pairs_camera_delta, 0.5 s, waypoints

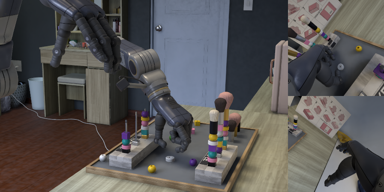R -102 -57 708, -1 98 22, 92 9 -37, 96, tips 15 -12 123, 21 106 124, 4 106 125, -13 107 122, -28 104 102. L 68 138 1030, 0 98 22, -70 -16 70, 19, tips 17 -23 106, 17 -71 108, 6 -44 74, -10 -41 66, -21 -39 59. Base. Camera 1198, 1 -98 -22

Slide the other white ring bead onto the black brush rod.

R: position x=+0 y=+0 z=+0 | L: position x=+0 y=+29 z=+7 index index_x=+0 index_y=+0 index_z=+0 middle middle_x=+0 middle_y=+0 middle_z=-1 ring ring_x=+0 ring_y=+0 ring_z=+0 little little_x=+0 little_y=+0 little_z=+0 | base forward=+0 left=+0 turn_left=+0.0
